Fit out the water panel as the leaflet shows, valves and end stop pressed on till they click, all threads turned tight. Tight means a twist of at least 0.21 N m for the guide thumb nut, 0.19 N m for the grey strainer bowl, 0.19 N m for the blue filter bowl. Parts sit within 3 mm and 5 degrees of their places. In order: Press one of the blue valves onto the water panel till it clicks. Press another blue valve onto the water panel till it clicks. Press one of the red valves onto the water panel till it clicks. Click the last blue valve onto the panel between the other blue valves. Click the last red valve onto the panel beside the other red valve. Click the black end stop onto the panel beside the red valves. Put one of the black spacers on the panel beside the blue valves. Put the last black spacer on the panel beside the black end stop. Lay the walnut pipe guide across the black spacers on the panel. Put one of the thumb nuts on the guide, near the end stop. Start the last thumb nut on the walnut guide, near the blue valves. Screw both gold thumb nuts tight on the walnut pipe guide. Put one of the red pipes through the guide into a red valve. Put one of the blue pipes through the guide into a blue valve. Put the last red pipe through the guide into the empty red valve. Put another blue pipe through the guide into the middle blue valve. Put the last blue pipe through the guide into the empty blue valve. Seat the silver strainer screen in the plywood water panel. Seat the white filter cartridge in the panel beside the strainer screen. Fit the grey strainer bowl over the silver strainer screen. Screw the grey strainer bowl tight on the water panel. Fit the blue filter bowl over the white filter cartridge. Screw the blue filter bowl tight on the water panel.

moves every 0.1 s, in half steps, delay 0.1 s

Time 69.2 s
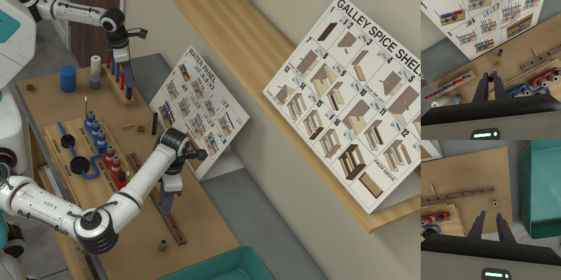C545 R516821492500600500519500402033e476769431 L475814621527596505519500402014e389765645

L400468487498472504500e439482521
L400474487498474504500e438484519
L407480487499476502500
L418490488499478502500
L437502491498482504500
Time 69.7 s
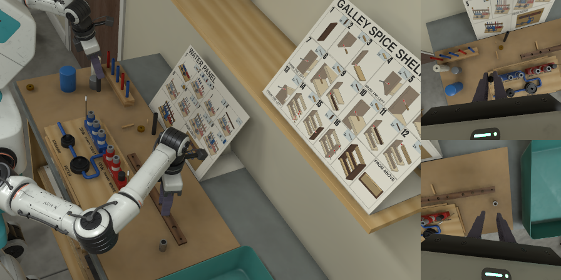C545 R516820492500600500519500402033e476769431 L452807618525596511541500409014e375762649

L455510494498488504500
L477516497501494503500
L492516498
L498514499
L500510500
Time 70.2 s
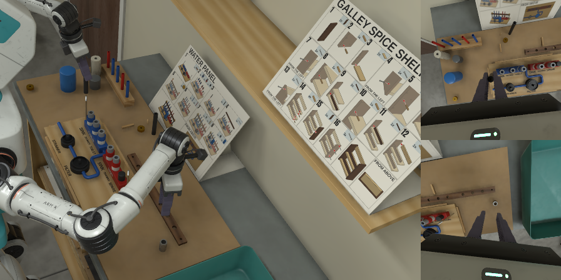C545 R516820492500600500519500402033e476769431 L444810617523597513547501412014e369763651

hold
hold
hold
L500504500
L501510498
L501512498
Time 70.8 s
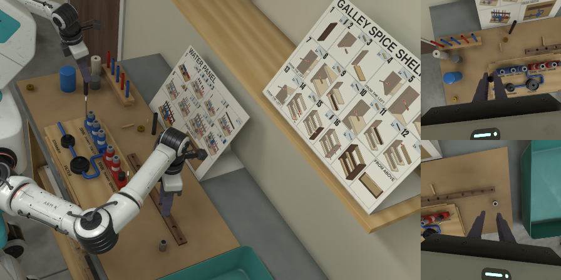C545 R516820492500600500519500402033e476769431 L444812617523597513547501412014e369764651

L503510499498500499500
L500512500
L500512500
L500510500
hold
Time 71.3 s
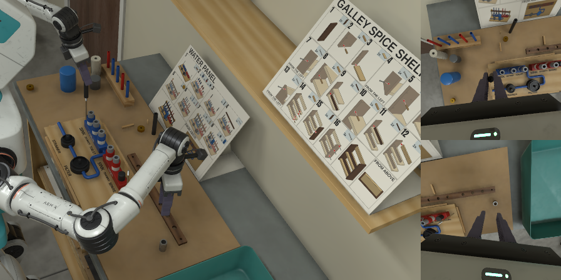C545 R516820492500600500519500402033e476769431 L444815617523597512548500412014e369765652

hold
L500498500
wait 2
L500536500
L500574500e497522505
L500588500
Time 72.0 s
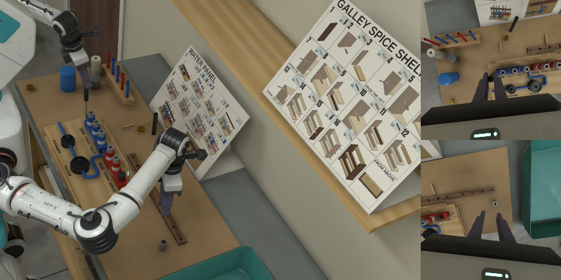C545 R516820492500600500519500402033e476769431 L444821617523597512548500412014e368767652

L500584500
L498586499
L500580500
L498548499
L500514500
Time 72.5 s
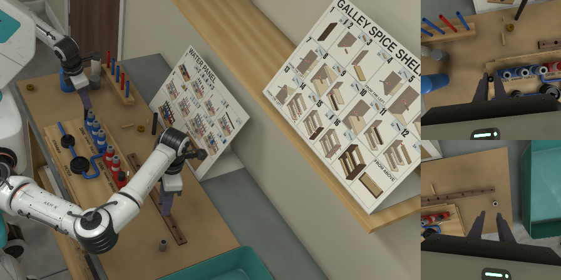C545 R516820492500600500519500402033e476769431 L444844617523597512547500412014e368776654

hold
hold
R500500500 L500502500500500500511
hold
hold
hold
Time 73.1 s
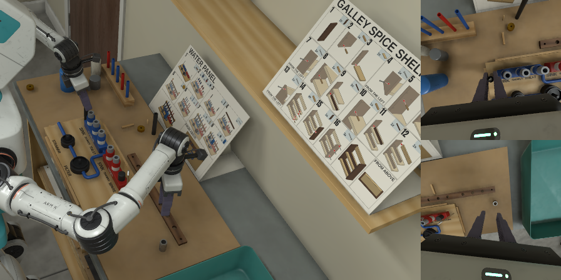C545 R516820492500600500519500402033e476769431 L444844617523597512548500412018e368777654

L500500500
hold
L500494500
L500474500
L502450501500500500516
L511426501e506466494
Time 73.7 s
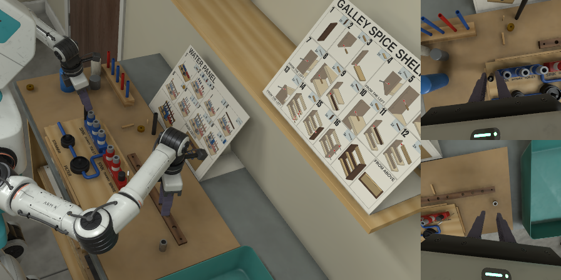C545 R516820492500600500519500402033e476769431 L444842617523597512547500412025e368776654

L524416497501502498500e517458489
L556428496503508495500
L586448496505510491500
L605472495506512489500
L612490494507514488500
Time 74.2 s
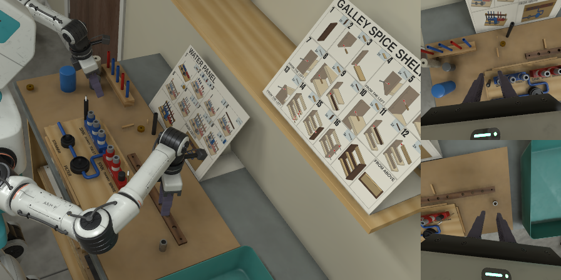C545 R516820492500600500519500402033e476769431 L456823616527595513543500410041e376767651

L612504494505514487500e562500474
L612512494506512485500
L609520495506512485500
L606526493505514487500
L596528495503512486500
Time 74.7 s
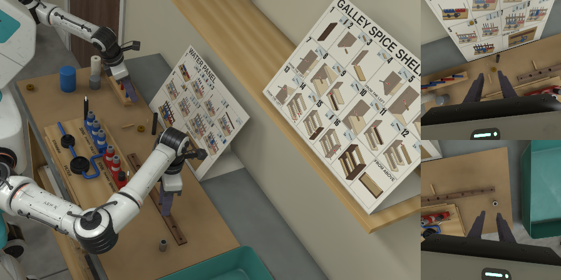C545 R516820492500600500519500402033e476769431 L486824615539591513532500405041e395769642

L582530496502510488500
L560530498503508490500
L542530498502504492500e518514487
L522526498
L506520501
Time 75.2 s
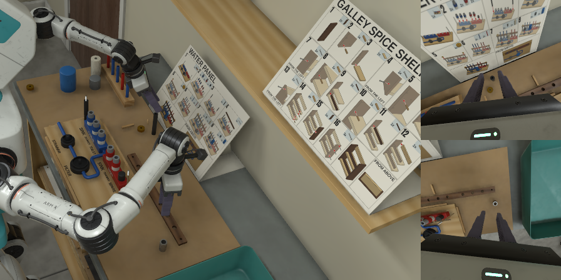C545 R516821492500600500519500402033e476769431 L507832613548587512524500403041e406775636

L500514500
L499510502
hold
hold
hold
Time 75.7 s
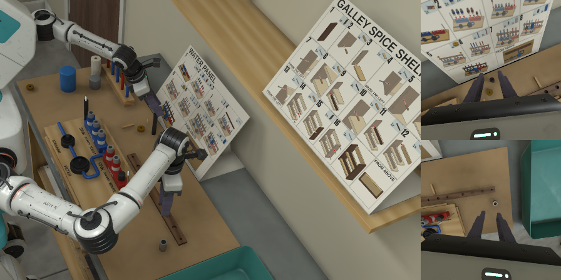C545 R516820492500600500519500402033e476769431 L507835614548587512524500403041e406776636

L498516499
L496534498
L498538499
L500534500
L498534499
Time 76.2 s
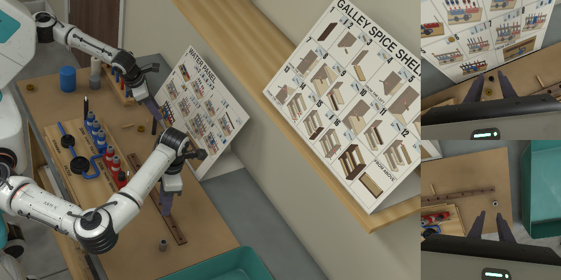C545 R516820492500600500519500402033e476769431 L507841613548587512524500403041e406779636

L498532499
L500520500
hold
hold
L500500500500502500460
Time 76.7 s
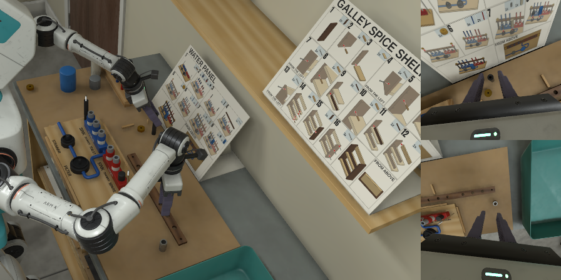C545 R516820492500600500519500402033e476769431 L507847613548587512524500403041e406782636

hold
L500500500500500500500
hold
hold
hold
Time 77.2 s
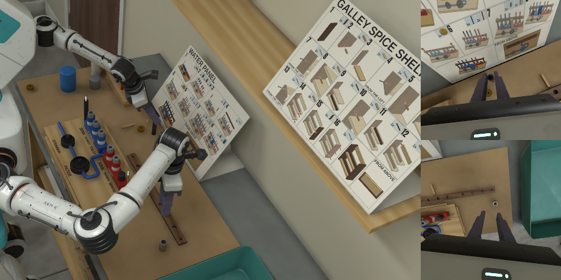C545 R516820492500600500519500402033e476769431 L507847613548587511523500403015e406782637

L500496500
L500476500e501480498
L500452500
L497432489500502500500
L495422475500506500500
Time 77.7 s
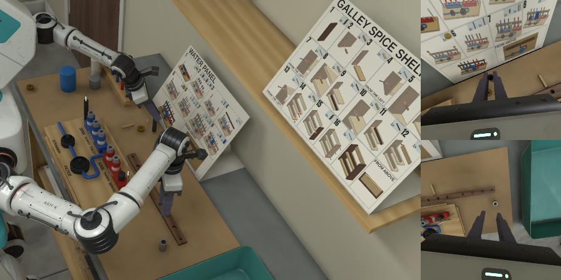C545 R516820492500600500519500402033e476769431 L507842613549587511523500403014e405779636

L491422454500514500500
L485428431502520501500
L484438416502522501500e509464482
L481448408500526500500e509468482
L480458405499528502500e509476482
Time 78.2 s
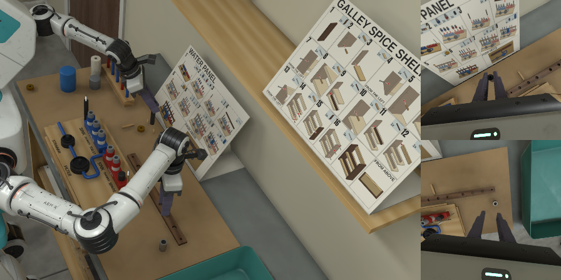C545 R516820492500600500519500402033e476769431 L503820596550587504507501400014e406768633

L480464403499528502500
L479468400500528500500
L477472399498528499500
L477476399497528501500
L478478397500530500500
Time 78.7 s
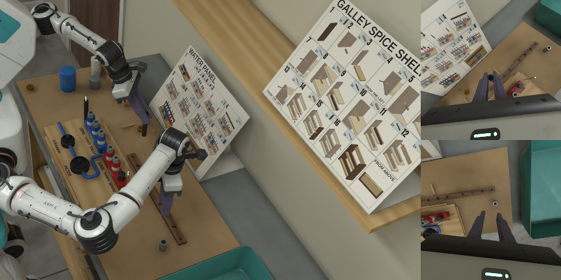C545 R516820492500600500519500402033e476769431 L497812571549587492482500402014e410764628

L478482397500530500500e522484464
L479486400500528500500
L480492410500526500500
L483496423497522501500
L485504440497516501500
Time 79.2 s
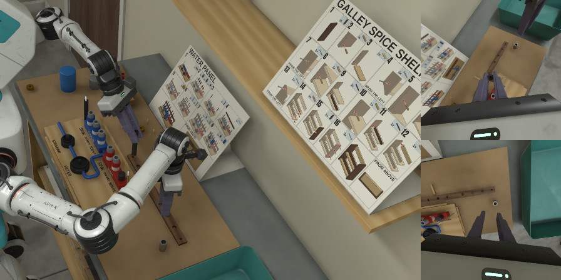C545 R516820492500600500519500402033e476769431 L491807543545587479456501410014e417761617

L489510458500512500500
L494514477500508500500
L499516493
L500512500498500499500
L499508502
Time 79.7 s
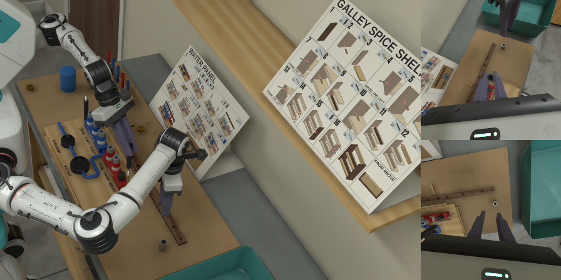C545 R516820492500600500519500402033e476769431 L489810533542587474447500415014e420763613

L500504500
hold
hold
hold
L499504502
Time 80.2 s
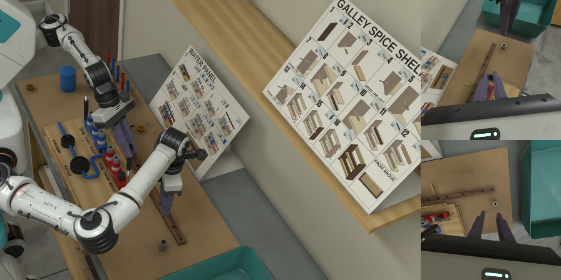C545 R516820492500600500519500402033e476769431 L489811533542587474448500415014e420764613

L501508503
L502512501
L500512500
L500512500
L500512500
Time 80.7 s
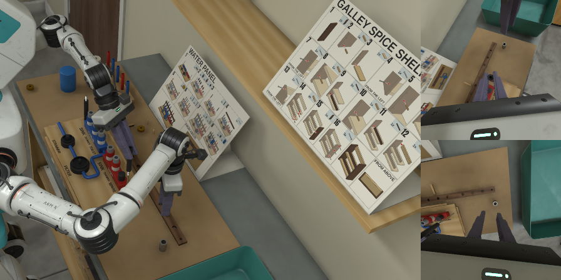C545 R516820492500600500519500402033e476769431 L489813533543587474448500415014e420765614

L500508500
hold
hold
L500536500e501508503
L500574500
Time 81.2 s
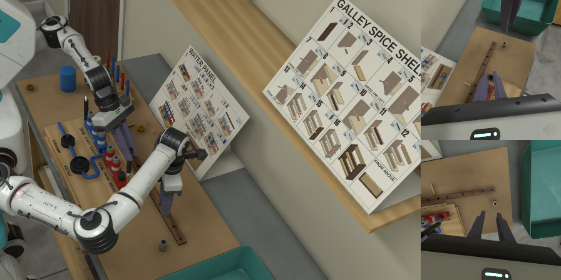C545 R516820492500600500519500402033e476769431 L489816533543587474448500415014e421766614

L500588500
L500586500
L499584502
L499578502
L500548500
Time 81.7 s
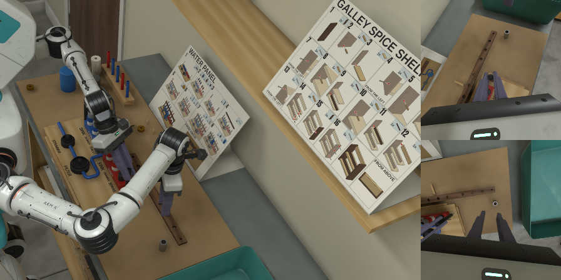C545 R516820492500600500519500402033e476769431 L489840533542587474448500415014e422776616

L500516500
hold
L500500500502500501500
hold
L500500500
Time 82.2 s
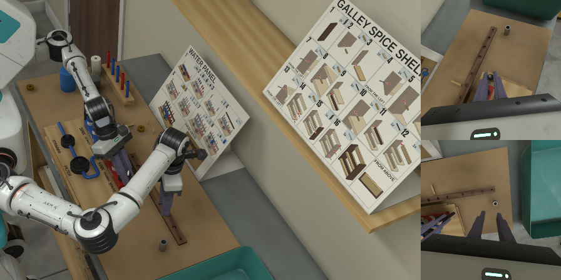C545 R516820492500600500519500402033e476769431 L489844533542587474448500415014e422780616

L500500500500500500511
hold
hold
hold
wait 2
L500496500
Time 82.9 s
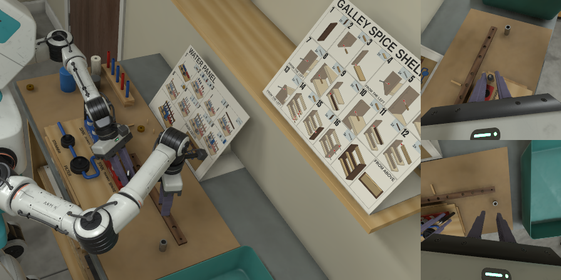C545 R516820492500600500519500402033e476769431 L489844533542587474448500415025e422780615

L500476500e497480501
L499452502
L494434511500498500500
R499500502500502500523 L489424526501492503500
R499496515500512500500e502488508 L477432551503484506500
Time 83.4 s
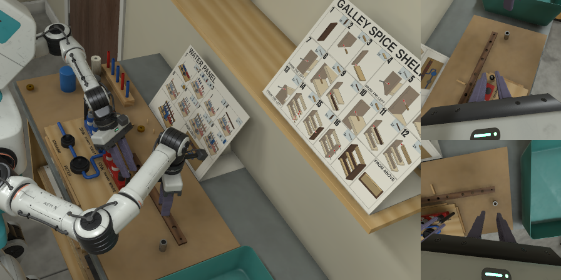C545 R516820492500600500519500402033e476769431 L488830536543587475450500413025e420772617

R499492527500524500500 L465448574504478509500
R500494534500532500500 L457462588504476509500
R498502538500534500500 L453474595504474509500e451472549
R496508537501534498500 L453480595503472511500e447474549
R497510535501534498500 L452484597502472513500e449484545
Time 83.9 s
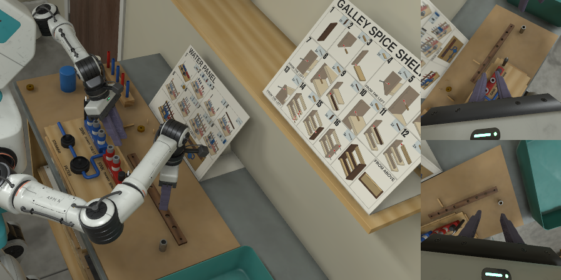C545 R515820501500600500490500401056e478766438 L476819560540591488472500404025e408763630

R499512536500534500500 L452488597502472513500e447490544
R499514536500534500500 L452492597502470513500e446492541
R497516535502532501500 L452496599502470513500e442496541
R497518535502532501500 L452494599502472513500
R499520536500534500500 L451496596502472513500
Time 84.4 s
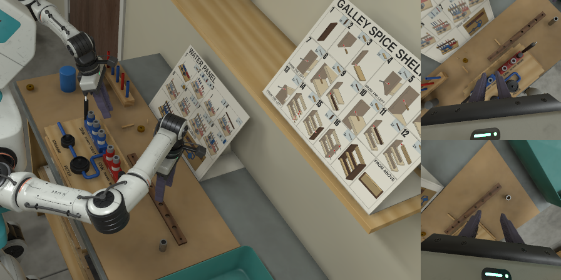C545 R515824510500600500461500408056e481765443 L464817584532595498496500400025e395762640

R498522538501534498500 L451498596501472512500
R499526536501534498500 L451500596500472513500
R499528536500534500500 L451500596500470513500e439504524
R499532536500534500500 L452500594498470512500
R496536537500534500500 L452500594499472511500
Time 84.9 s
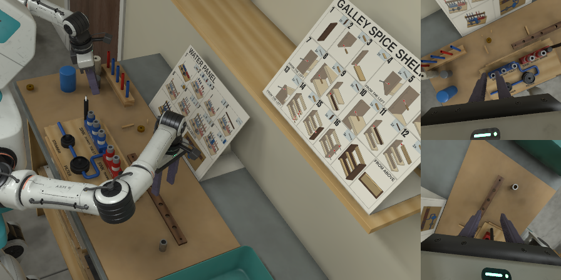C545 R515831520500600500433500426056e484766451 L451816611521598505524500403025e377764649

R496544537500534500500e509508530 L452504594499472511500
R497552535501532498500e508510527 L452504594496472512500
R500560530503528499500e509516525 L451504592496472512500
R499564522502522501500 L451504592497472510500
R500556513500512500500 L453506593495472509500
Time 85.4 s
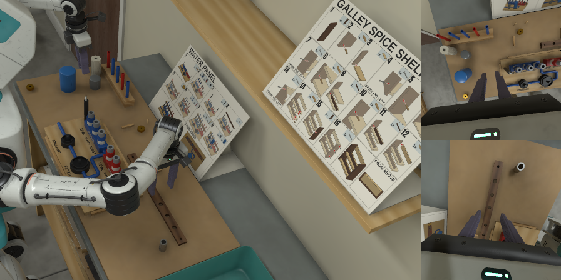C545 R514847530499600500413500451056e487770461 L436817640509599505551500414025e359769654

R499546506501504498500 L452508590494472511500
R501532503501502498500 L456510581495474509500
R500520500 L465510570496478507500
R500512500 L470510556497484505500e482502499
R500508500 L477510542498488504500
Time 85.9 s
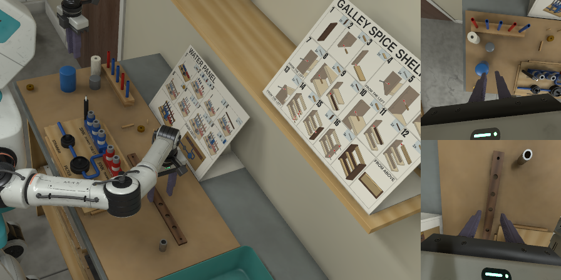C545 R514855531500600500412500453056e488774462 L425819659501600500568499427025e353773655

L489506524501492503500
hold
hold
hold
R502516501
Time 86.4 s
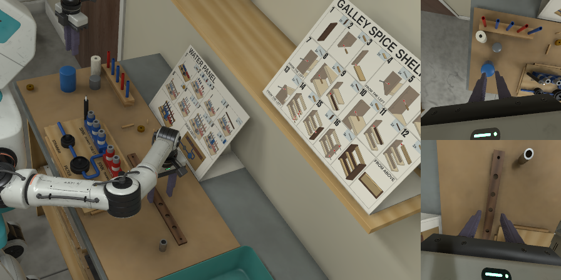C545 R514856531500600500412500453056e488774462 L423820664500600500572500430025e351773655

R504532502
R504538502
R502534501
R500520500
hold
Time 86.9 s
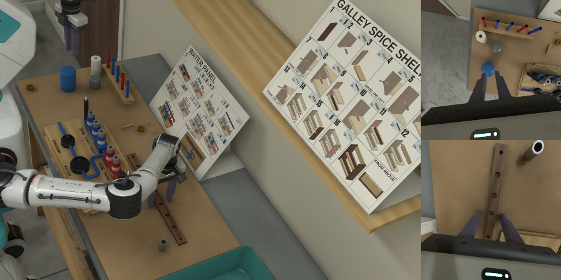C545 R514864531500600500412500453056e488778463 L423820664500600500571500430025e351773655

hold
R500498500500500500460
R500498500500500500460
R500500500500500500460
hold
R500500500500500500460
hold
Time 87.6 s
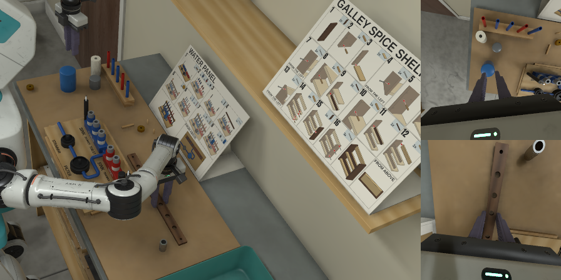C545 R514864531500600500412500453029e488778463 L423820664500600500571500430025e351773655

R500496500
R499476502
R495450504
R484430512
R473418522e494456508
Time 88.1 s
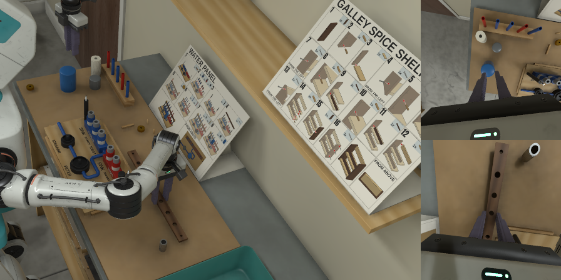C545 R514858532500600500412500453029e488776463 L423820664500600500571500430025e351773655

R459416535
R447422544
R437432550
R431440556
R427450561
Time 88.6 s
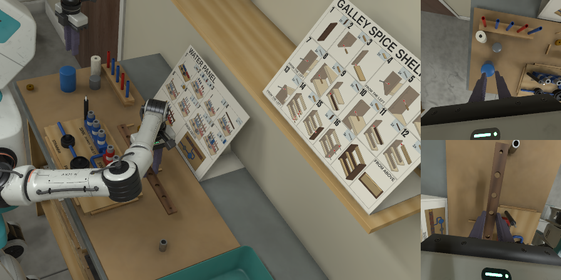C545 R502837542500600500412500453029e486765468 L423820664500600500571500430025e351773655

R424458561
R423464563e485470558
R423470563e481472560
R429478560e482480559
R439488551
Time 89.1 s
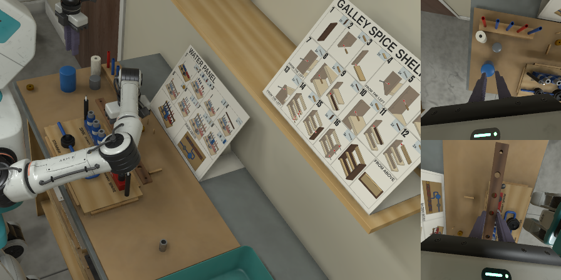C545 R480825559500600500412500453029e482757484 L423820664500600500571501430025e351773655

R451498540
R464508528
R481514515
R495516504
R500514500
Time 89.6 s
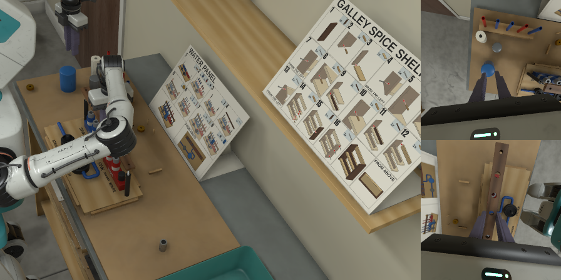C545 R468826569500600500412500453029e480756495 L423820664500600500571500430025e351773655

R500508500
hold
hold
R502506501
R502510501500498500500
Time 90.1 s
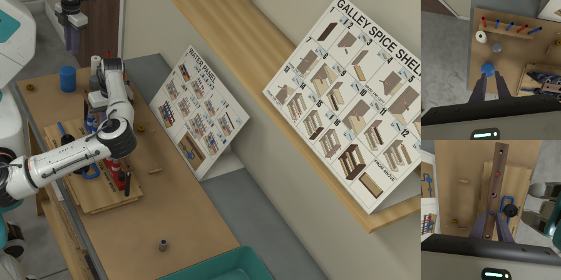C545 R468828569500600500412500453029e480756495 L423820664500600500571500430025e351773655

R502512501
R500512500
R499514502
R500514500
R500510500
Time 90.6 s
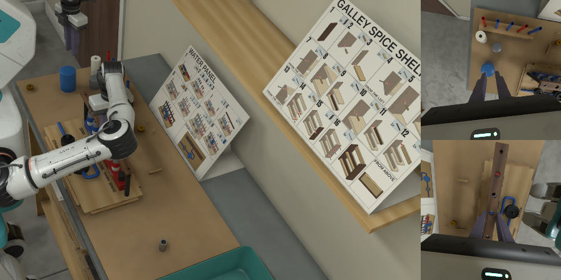C545 R469832569500600500412500452029e480758495 L423820664500600500571500430025e351773655

hold
hold
hold
R500512500
R500522500
R500518500
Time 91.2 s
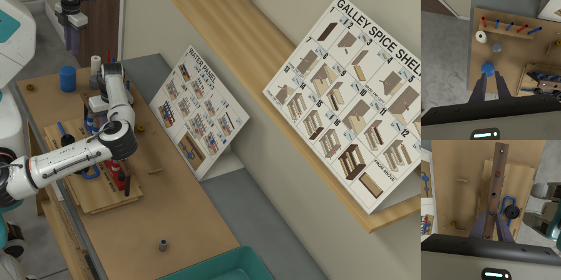C545 R469833569500600500412500452029e481759495 L423820664500600500571500430025e351773655

hold
R500502500
L500500500
R500502500500500500515
hold
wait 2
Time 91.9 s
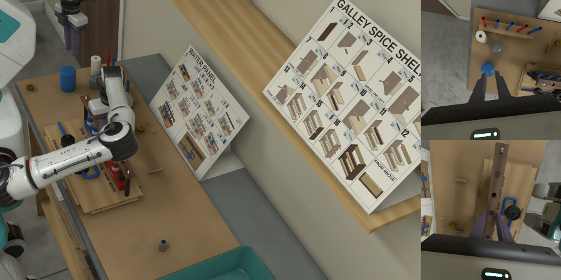C545 R469835569500600500412500452035e481760495 L423820664500600500571500430025e351773655

hold
hold
R500496500 L503500499500500500528
R500476500 L517496489501506498500
R502456496500498500500 L536492476502512496500
R516450475500488500500 L555494461505518496500
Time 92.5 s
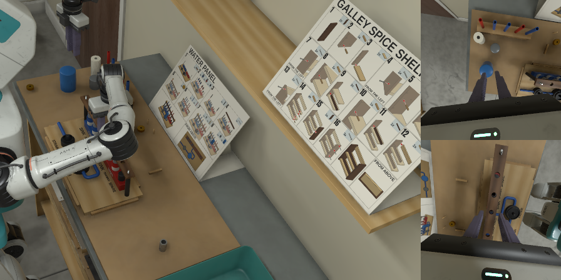C545 R469832569500600500412500452044e481759495 L426820662501600501569500428027e352772655

R532454449500476500500 L568502453506524494500
R543464432500470500500e511490429 L577508446504526493500
R546476427500466500500e511496424 L583512442504528493500
R544484426499464502500 L585514443505528491500
R547486425499464502500 L583518442505528491500e559494486
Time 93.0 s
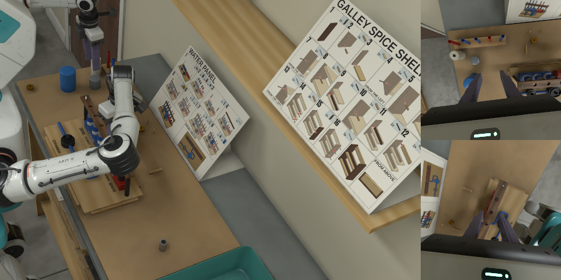C545 R478822553500600501428501431044e483756480 L446821648507600504550500413053e366770653

R547490425498466499500 L583522442503528490500e559496484
R545492424498466499500 L582524444503528490500
R544492426498464499500 L579528445503528490500
R547494425497464501500 L580532443503528490500
R547494425499464502500 L579536445501526489500
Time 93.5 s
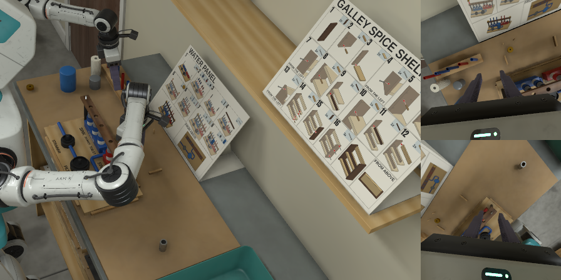C545 R491819532500600501456501410044e484760459 L469828632516599504525500403053e384770648

R546496427500464500500e487514441 L577540446501524489500e556516476
R544498426498466499500e485512444 L570548449500524491500e551518473
R545498424498466499500e484514449 L565554455500522491500
R547500425498464499500 L553558465499518493500
R546500427498464499500 L537558474500512496500
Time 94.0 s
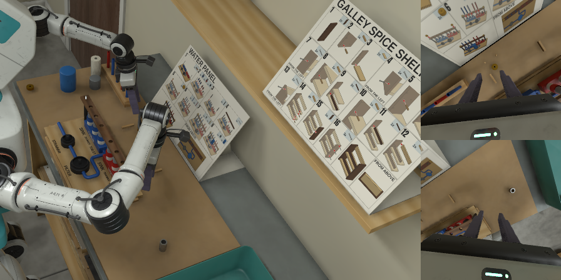C545 R504818511500600501488501401044e480765443 L488841618524597500502500400053e400776641

R542502430500466500500 L522552485500506496500
R539506435500468500500 L511544492500504496500
R533510447498474499500 L503532499
R525512461498482499500 L500522500500500500500
R513508480498490499500 L499512502
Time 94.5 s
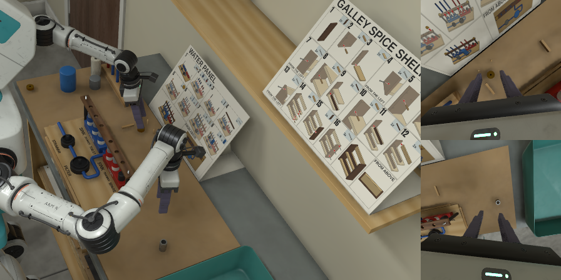C545 R515820494500600501517501401044e476770432 L493853615526597499497500400053e404783638

R504504493 L500508500
hold
hold
hold
L501516503
